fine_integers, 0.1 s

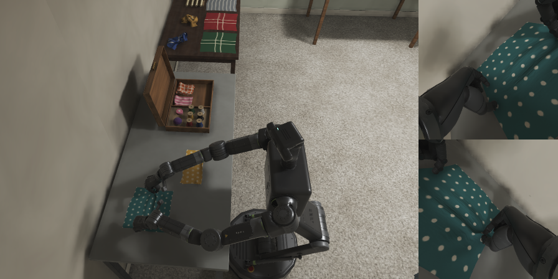R 696 -52 814, 0 1 -100, 99 16 0, 0, tips 15 32 123, 18 46 124, 6 44 73, -10 40 65, -21 39 58. L 706 160 815, 0 0 -100, -98 21 0, 26, tips 15 -18 124, 15 -75 125, 7 -44 74, -10 -40 66, -21 -39 60. Base. Camera 286 742 2336, 6 -62 -78, -100 -7 -2
69613,-5158,81395,-20325,-23895,-60,0,1544,3189,12320,1750,4574,12369,648,4388,7272,-955,3990,6512,-2105,3923,5849,70568,16018,81485,19710,-24453,17,2596,1484,-1843,12432,1525,-7499,12483,655,-4378,7378,-981,-3991,6597,-2099,-3901,5960,0,0,0

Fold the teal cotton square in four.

69624,-5289,80821,-20342,-23888,-25,0,1838,5750,11328,2249,2289,11075,648,4387,6973,-956,3990,6236,-2059,3918,5559,70476,15976,80856,19726,-24439,43,2688,1719,-1734,12524,1520,-7506,12481,649,-4370,7328,-987,-3983,6588,-2072,-3898,5963,1,5,2
